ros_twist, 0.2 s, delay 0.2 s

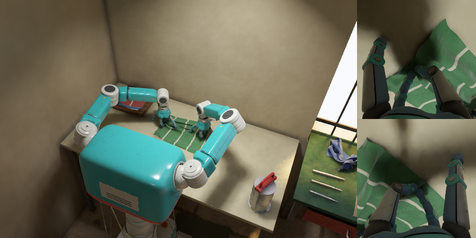R 527 -143 20, -1 -1 -100, -100 -1 1, 0, tips 0 -7 121, 83 0 119, 0 4 119, -75 0 122. L 521 105 18, -1 -1 -100, 100 1 -1, 0, tips 0 4 123, 75 0 122, 0 -8 123, -76 0 122. Base. Camera -716 -554 1460, 64 29 -71, 41 -91 0

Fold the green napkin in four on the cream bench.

right_twist: {linear: {x: 0.001, y: 0.000, z: 0.092}, angular: {x: 0.00, y: 0.00, z: 0.00}}
right_gripper: {position: 0.000}
right_thumb: {thumb_x: 0.000, thumb_y: 0.000, thumb_z: 0.000}
right_index: {index_x: 0.000, index_y: 0.000, index_z: 0.000}
right_middle: {middle_x: 0.000, middle_y: 0.000, middle_z: 0.000}
right_ring: {ring_x: 0.000, ring_y: 0.000, ring_z: 0.000}
left_twist: {linear: {x: -0.003, y: 0.000, z: 0.090}, angular: {x: 0.00, y: 0.00, z: 0.00}}
left_gripper: {position: 0.000}
left_thumb: {thumb_x: 0.000, thumb_y: 0.000, thumb_z: 0.000}
left_index: {index_x: 0.000, index_y: 0.000, index_z: 0.000}
left_middle: {middle_x: 0.000, middle_y: 0.000, middle_z: 0.000}
left_ring: {ring_x: 0.000, ring_y: 0.000, ring_z: 0.000}
cmd_vel: {linear: {x: 0.000, y: 0.000}, angular: {z: 0.00}}
